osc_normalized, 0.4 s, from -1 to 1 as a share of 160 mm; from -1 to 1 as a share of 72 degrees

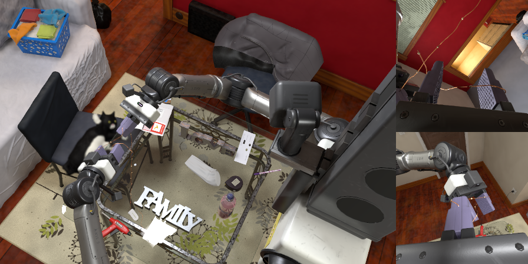R 573 31 1588, 20 91 -37, 98 -20 4, 0. L 613 64 1484, 17 -93 -33, 82 32 -48, 54. Base. Camera 191 420 2482, 19 -47 -86, -88 -46 6

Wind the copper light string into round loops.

[0.003, 0.028, 0.017, 0.194, -0.051, -0.146, 1.00, 0.445, 0.008, 0.429, 0.001, -0.598, 0.003, -0.15, 0.000, 0.000, 0.000]
